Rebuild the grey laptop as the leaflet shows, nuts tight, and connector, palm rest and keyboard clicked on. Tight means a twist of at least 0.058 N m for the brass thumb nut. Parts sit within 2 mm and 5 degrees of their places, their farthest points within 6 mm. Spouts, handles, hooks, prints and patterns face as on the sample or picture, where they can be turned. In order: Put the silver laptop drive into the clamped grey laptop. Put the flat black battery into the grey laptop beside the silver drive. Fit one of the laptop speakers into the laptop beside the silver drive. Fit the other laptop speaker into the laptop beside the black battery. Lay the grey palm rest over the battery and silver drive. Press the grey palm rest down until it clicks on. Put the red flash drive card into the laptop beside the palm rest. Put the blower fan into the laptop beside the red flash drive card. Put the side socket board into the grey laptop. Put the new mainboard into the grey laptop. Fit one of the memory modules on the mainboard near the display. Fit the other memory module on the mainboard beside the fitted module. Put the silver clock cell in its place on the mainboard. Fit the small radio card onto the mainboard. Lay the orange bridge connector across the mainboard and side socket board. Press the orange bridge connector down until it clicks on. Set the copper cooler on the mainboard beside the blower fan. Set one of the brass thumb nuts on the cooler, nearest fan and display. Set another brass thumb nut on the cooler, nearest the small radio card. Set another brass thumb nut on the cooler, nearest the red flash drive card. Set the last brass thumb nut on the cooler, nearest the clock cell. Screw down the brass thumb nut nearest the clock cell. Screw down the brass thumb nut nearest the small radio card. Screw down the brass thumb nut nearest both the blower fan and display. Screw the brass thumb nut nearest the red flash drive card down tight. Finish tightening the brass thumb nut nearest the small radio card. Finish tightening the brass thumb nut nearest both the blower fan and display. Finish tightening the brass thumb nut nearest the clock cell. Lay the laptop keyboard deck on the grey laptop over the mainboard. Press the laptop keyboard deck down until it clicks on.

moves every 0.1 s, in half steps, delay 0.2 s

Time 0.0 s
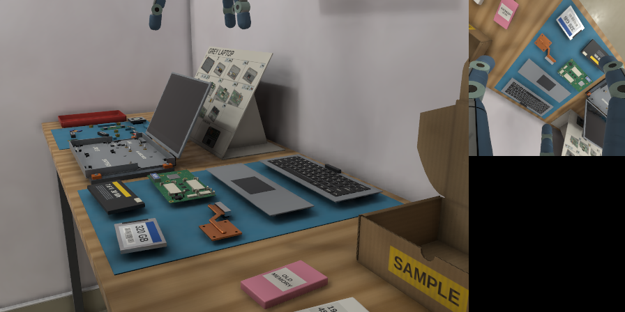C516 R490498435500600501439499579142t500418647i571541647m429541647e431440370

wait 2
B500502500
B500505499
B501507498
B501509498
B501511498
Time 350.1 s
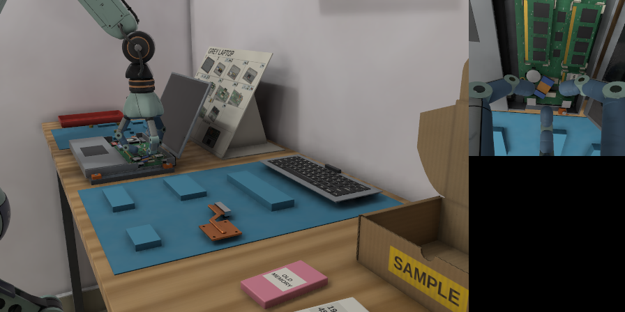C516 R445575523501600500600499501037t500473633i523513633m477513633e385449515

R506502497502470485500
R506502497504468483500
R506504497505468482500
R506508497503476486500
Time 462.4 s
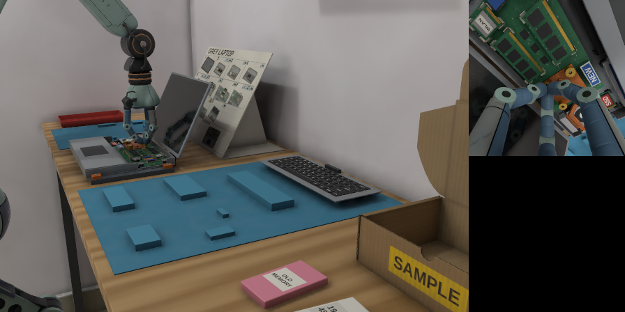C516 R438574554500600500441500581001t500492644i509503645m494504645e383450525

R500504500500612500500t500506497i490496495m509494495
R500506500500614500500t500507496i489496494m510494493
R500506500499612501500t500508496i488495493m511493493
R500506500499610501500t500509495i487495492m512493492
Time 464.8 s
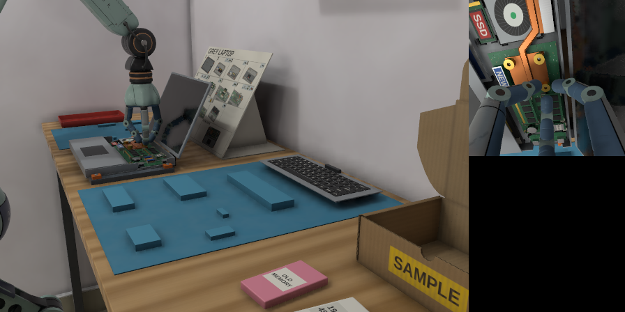C516 R439574554500600500600500495017t500484647i514508646m486508646e383450525

R499500501501388501500
R500500500500390500500
R499500501500392500500
R499500501500388500500
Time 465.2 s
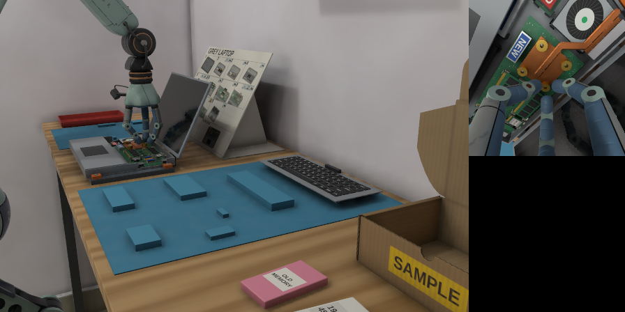C516 R439574554500600500571500571017t500484647i514508646m486508646e383450525

R500500500500388500500
R500500500501388501500
R497500500501388501500
R497500500500390500500
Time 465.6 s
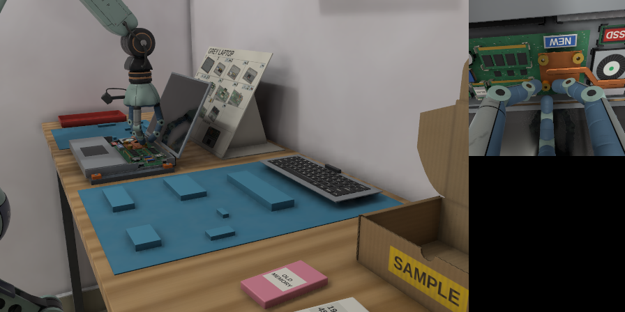C516 R438574554500600500494500600017t500484647i514508646m486508646e383450525

R499500499500388500500
R499502499500388500500
R500502500500388500500
R500502500500390500500
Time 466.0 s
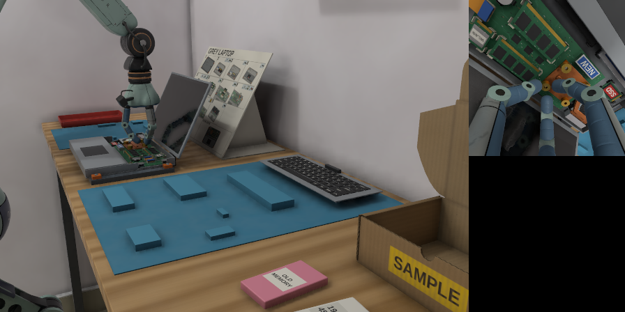C516 R438574554500600500422500563017t500484647i514508646m486508646e383450525

R500502497500390500500
R500504497501398501500
R500502500501434501500
R500500500500476500500
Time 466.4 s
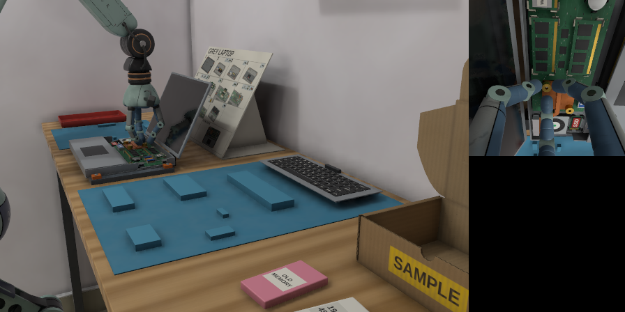C516 R438574554500600500401500487017t500484647i514508646m486508646e383450525

hold
hold
R500502500t500505500i496498500m504498500
R500504500
Rt500505500i496497500m504497500
